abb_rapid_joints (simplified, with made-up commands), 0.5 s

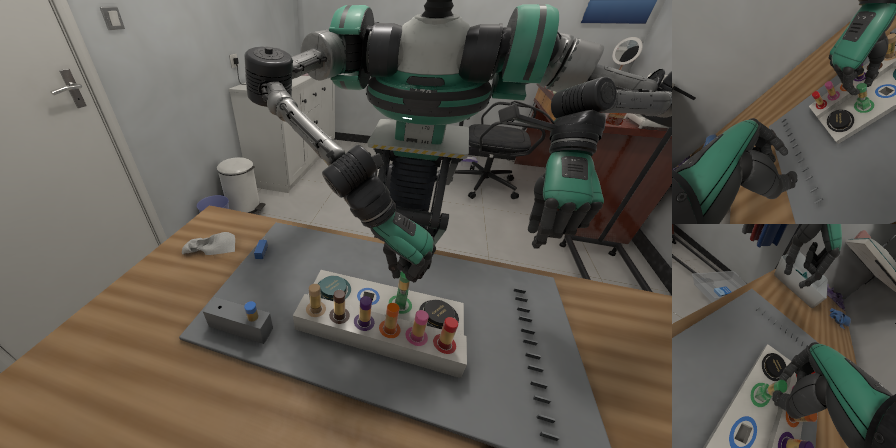R joints 92 21 -102 74 119 -49 -51, 516 42 896, 0 0 -100, 0 100 0, 6, tips 15 33 124, 15 63 125, 7 45 62, -10 43 56, -22 42 51. L joints 38 76 -35 136 51 -75 56, 427 243 971, -1 -1 -100, -100 -1 1, 15, tips 15 -26 125, 16 -68 126, 6 -43 74, -10 -40 66, -21 -39 60. Torso joints 273. Base. Camera 928 51 1292, -77 -26 -59, -32 95 0
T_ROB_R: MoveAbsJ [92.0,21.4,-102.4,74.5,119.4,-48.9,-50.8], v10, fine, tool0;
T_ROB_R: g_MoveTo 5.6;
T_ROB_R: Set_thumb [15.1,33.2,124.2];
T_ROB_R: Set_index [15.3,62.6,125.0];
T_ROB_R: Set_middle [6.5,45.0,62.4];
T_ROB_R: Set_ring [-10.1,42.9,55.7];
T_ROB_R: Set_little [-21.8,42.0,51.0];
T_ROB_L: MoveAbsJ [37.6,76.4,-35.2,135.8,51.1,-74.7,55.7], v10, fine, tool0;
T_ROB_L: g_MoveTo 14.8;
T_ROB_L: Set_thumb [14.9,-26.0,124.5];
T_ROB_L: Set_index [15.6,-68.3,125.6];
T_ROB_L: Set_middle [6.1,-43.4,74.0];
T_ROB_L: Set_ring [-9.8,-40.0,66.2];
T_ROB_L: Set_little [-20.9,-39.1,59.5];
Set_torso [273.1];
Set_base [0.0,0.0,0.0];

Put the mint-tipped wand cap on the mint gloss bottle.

T_ROB_R: MoveAbsJ [92.1,21.1,-103.2,74.2,120.1,-48.1,-51.3], v10, fine, tool0;
T_ROB_R: g_MoveTo 0.0;
T_ROB_R: Set_thumb [15.9,43.7,121.3];
T_ROB_R: Set_index [17.1,53.0,121.9];
T_ROB_R: Set_middle [6.5,45.1,62.4];
T_ROB_R: Set_ring [-10.2,43.2,55.4];
T_ROB_R: Set_little [-21.0,41.6,51.1];
T_ROB_L: MoveAbsJ [37.6,76.4,-35.2,135.7,51.0,-74.6,55.7], v10, fine, tool0;
T_ROB_L: Set_thumb [15.1,-25.9,124.5];
T_ROB_L: Set_index [15.5,-68.0,125.5];
T_ROB_L: Set_middle [6.0,-43.3,74.0];
T_ROB_L: Set_ring [-9.9,-40.1,65.5];
T_ROB_L: Set_little [-20.7,-39.1,59.7];
Set_base [-0.1,0.0,0.0];
